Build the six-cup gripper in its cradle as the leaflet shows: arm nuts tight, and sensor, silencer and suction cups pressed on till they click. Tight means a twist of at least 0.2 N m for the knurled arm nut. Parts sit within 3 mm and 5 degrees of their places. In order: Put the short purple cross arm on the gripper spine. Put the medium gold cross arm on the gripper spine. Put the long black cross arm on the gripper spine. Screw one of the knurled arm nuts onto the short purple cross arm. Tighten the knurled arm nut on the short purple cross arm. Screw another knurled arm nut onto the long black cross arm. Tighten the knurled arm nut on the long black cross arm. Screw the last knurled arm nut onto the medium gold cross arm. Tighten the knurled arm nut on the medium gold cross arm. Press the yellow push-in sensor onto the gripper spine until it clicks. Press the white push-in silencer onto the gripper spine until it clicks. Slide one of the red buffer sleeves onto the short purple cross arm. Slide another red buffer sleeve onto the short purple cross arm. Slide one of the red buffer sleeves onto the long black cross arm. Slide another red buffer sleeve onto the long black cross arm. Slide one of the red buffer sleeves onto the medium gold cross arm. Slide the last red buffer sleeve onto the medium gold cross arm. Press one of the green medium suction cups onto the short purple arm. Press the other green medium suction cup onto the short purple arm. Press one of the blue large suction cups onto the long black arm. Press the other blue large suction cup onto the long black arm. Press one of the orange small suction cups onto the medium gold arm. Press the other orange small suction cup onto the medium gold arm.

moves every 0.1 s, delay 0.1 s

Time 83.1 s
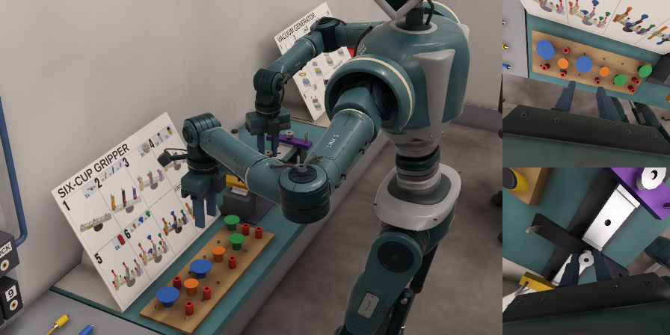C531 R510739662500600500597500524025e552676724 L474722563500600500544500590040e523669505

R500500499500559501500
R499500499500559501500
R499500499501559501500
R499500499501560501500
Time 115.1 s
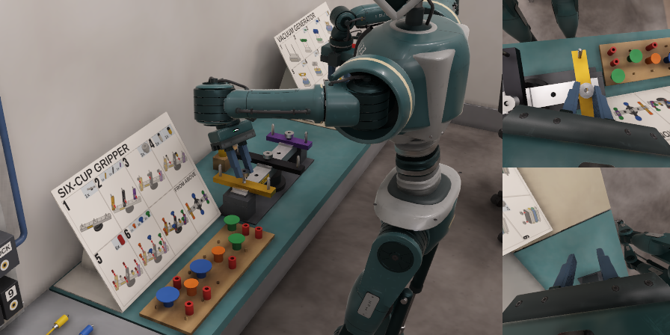C531 R564722736500600500579500439039e638661748 L494736632531589465426499433024e481662581

L500506500
L500506500
L500505500
L500505500
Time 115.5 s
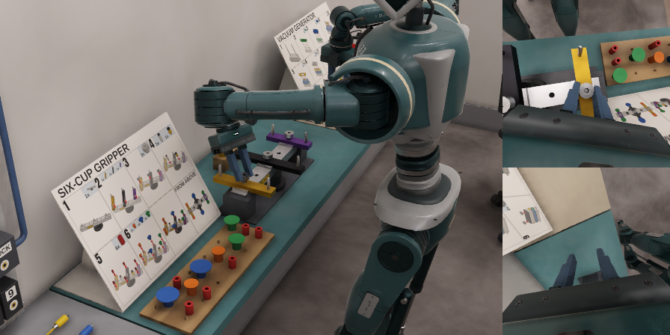C531 R564722736500600500579500439039e638661748 L494738632531589465426499433024e481663582

L500500500
hold
hold
hold
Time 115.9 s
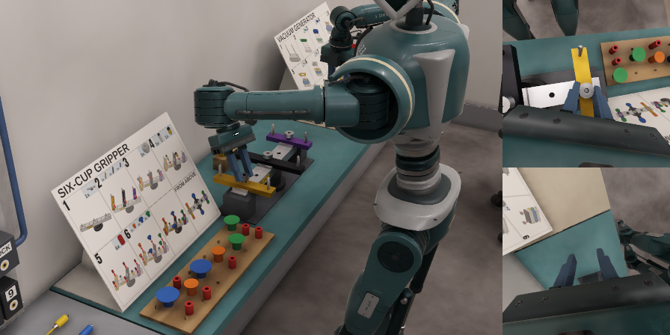C531 R564722736500600500579500439039e638661748 L494738632531589465426499433024e481664582

hold
hold
L500500500500500500515
hold
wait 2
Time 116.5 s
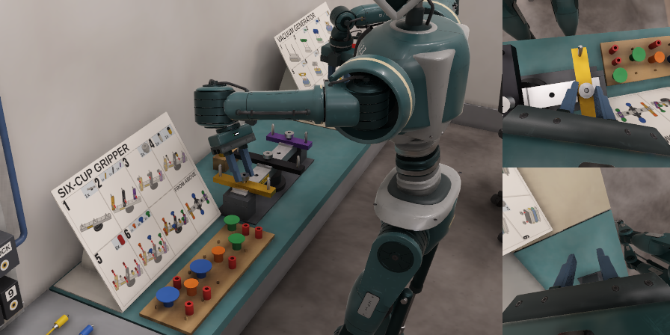C531 R564722736500600500579500439039e638661748 L494738632531589465426499433034e481664582

L500500500502499502500
L500501500506497505500
L500501500511493510500
L500501501515487515500
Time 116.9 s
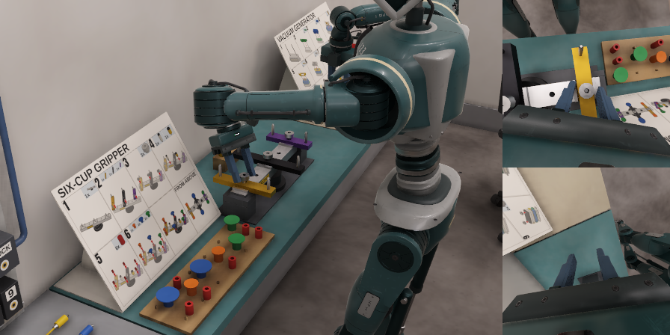C531 R564722736500600500579500439039e638661748 L494738632529591469427499431039e480663579

L500501502515479518500
L499501501513469518500
L499500501509460516500
L499500500504452512500
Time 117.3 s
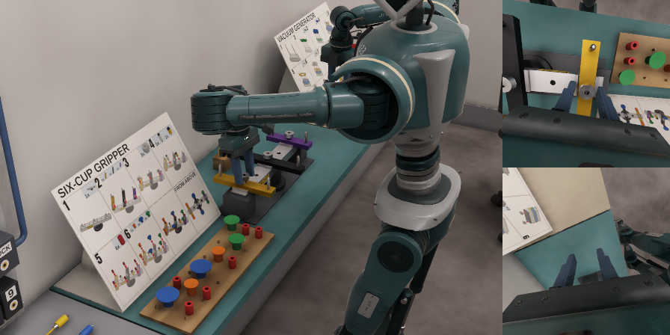C531 R564722736500600500579500439039e638661748 L494739633510599493450499413039e480660566

L499500500501447507500
L500500500500445503500e500501497
L500500500500447501500
L500500500500450500500
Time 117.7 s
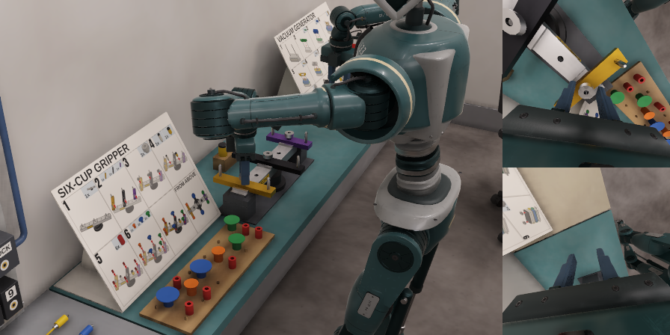C531 R564722736500600500579500439039e638661748 L494739633500600500521500402039e481660563

L500500500500458500500
L500500500500469500500e500499501
L500500500500481500461
L500500500500491500500
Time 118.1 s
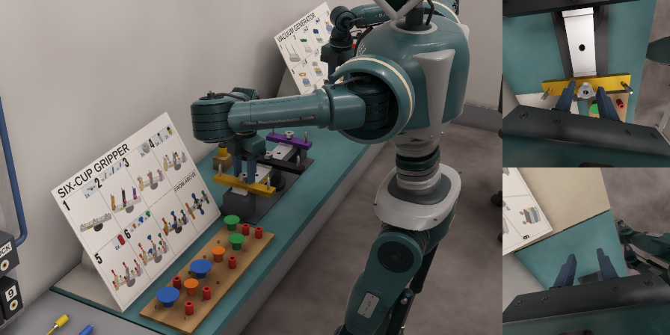C531 R564722736500600500579500439039e638661748 L494739633500600501573501431039e481661563

hold
hold
hold
hold
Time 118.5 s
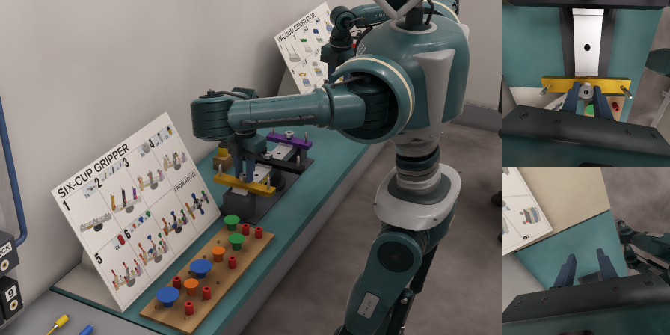C531 R564722736500600500579500439039e638661748 L494739633500600501578501437025e481661563

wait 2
L500500499499523499500
L500500499500546499500
L501500500500557500500
L501500500500557500500
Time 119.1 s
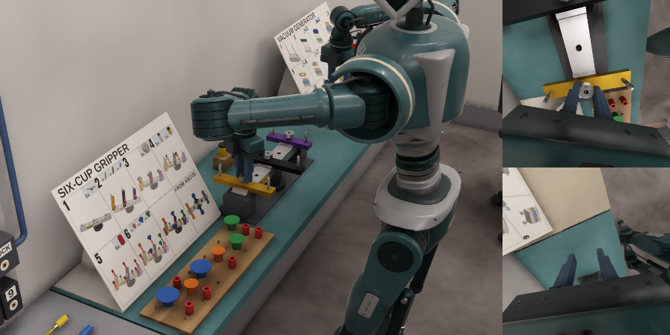C531 R564722736500600500579500439039e638661748 L493739633500600500563500422024e481661563

L501500500500557500500e499493503
L501500500500557500500
L501500499500558499500
L501500499500558499500
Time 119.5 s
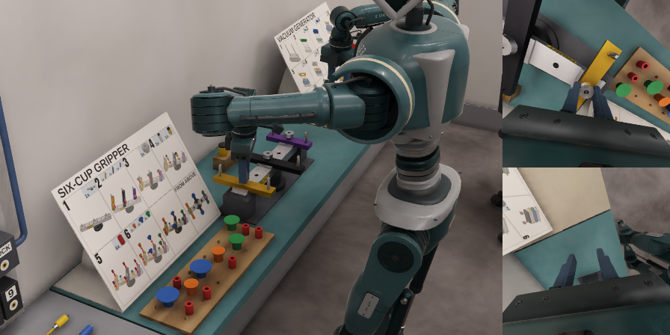C531 R564723736500600500579500439039e638661748 L493739633500600500476500403024e481659564

L501500499500558500500e500495502
L501500499500558500500
L501500499500557499500
L501500499500557499500
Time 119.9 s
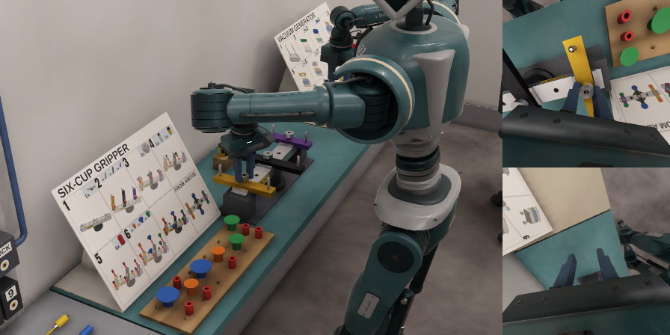C531 R564722736500600500579500439039e638661748 L493739633500600500412500453024e481657564

L501501499500557499500e500495503
L501501499500558499500
L501501499500558499500
L501500499500558499500
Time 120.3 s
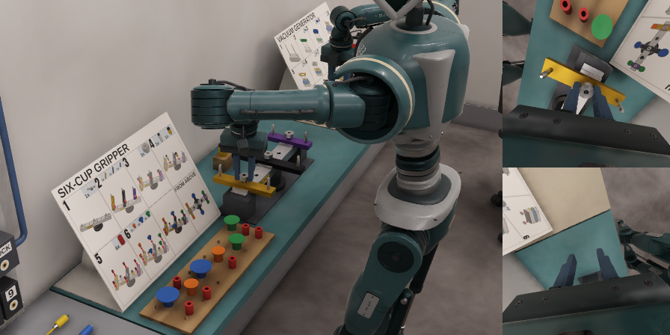C531 R564722736500600500579500439039e638661748 L494739633500600500405499532024e481656565

L501500499500557499500e500495501
L501501499500557499500
L501501499500557499500
L500501499500558499500
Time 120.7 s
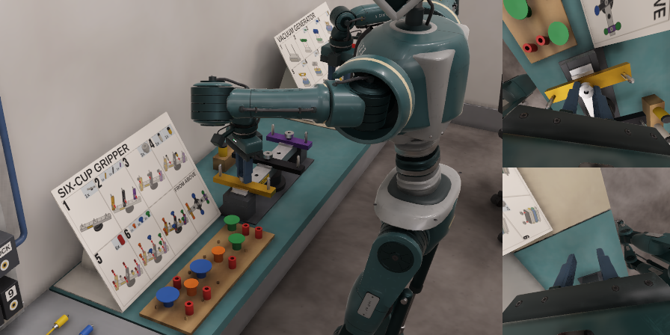C531 R564722736500600500579500439039e638661748 L494739633500600501459499591024e481654565

L500501499500558499500
L500501499500557500500e500494502
L500501499500557500500
L500501499499558500500
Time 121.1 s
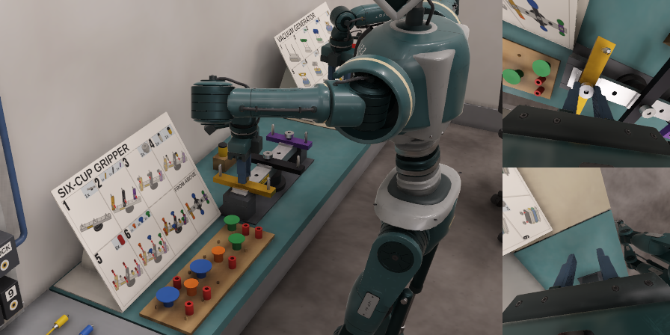C531 R564722736500600500579500439039e638661748 L494739633500600501540499592024e481653566

L500501499500558500500
L500501499500554500511
L501501499499534500500
L500500500500513500500
